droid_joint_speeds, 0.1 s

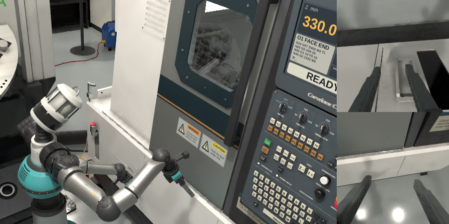R joints 81 90 -57 101 -100 83 25, 418 -478 901, 55 -15 -82, -25 -97 1, 80. L joints 29 -6 -23 48 -4 -52 27, 519 42 430, 44 -2 -90, -1 100 -3, 46. Torso joints 24. Camera -463 -1318 1965, 57 65 -50, 78 -62 8

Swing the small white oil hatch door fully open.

[0.00, -0.01, 0.00, -0.01, 0.00, 0.00, 0.00, 0.00, 0.32, -0.05, 0.05, -0.53, 0.09, 0.22, -0.07, 0.92, 0.000]
